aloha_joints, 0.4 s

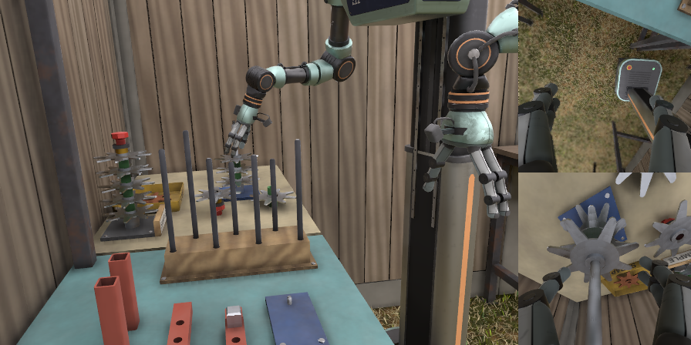R joints -24 29 116 10 -73 -38, 372 -387 167, 33 -20 -92, 60 80 4, 99, tips 0 -59 146, 12 57 147, -12 57 147. L joints -53 69 131 39 -62 134, 203 362 188, 0 0 -100, 0 -100 0, 126, tips 0 75 145, 12 -74 147, -12 -74 147. Torso joints 932. Base. Camera 755 866 422, -33 -91 -25, -93 36 -5
[-0.932, 1.204, 2.293, 0.681, -1.090, 2.340, 1.00, 0.000, 0.075, 0.145, 0.012, -0.074, 0.147, -0.012, -0.074, 0.147, -0.419, 0.514, 2.031, 0.180, -1.279, -0.660, 0.78, 0.000, -0.059, 0.146, 0.012, 0.057, 0.147, -0.012, 0.057, 0.147, 0.932, 0.000, 0.000, 0.000]

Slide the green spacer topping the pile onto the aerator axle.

[-0.932, 1.205, 2.293, 0.682, -1.088, 2.341, 1.00, 0.000, 0.075, 0.145, 0.012, -0.074, 0.147, -0.012, -0.074, 0.147, -0.498, 0.282, 2.130, -0.035, -1.280, -0.920, 0.59, 0.000, -0.049, 0.146, 0.012, 0.039, 0.147, -0.012, 0.040, 0.147, 0.932, 0.000, 0.000, 0.000]
